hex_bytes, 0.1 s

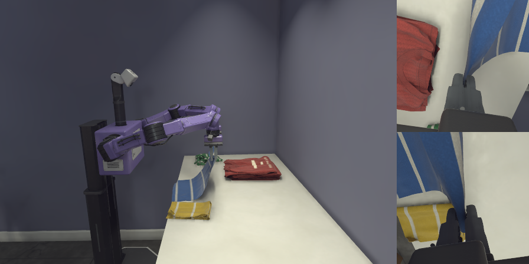R 67 428 1325, 0 100 0, 100 0 -2, 11. L 84 426 1587, 0 100 -1, -100 0 2, 3. Base. Camera 1456, -1 21 98, 100 3 0

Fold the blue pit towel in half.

7FD7F37BF800800800F1F7FC7F27A8800800800FC4800800800
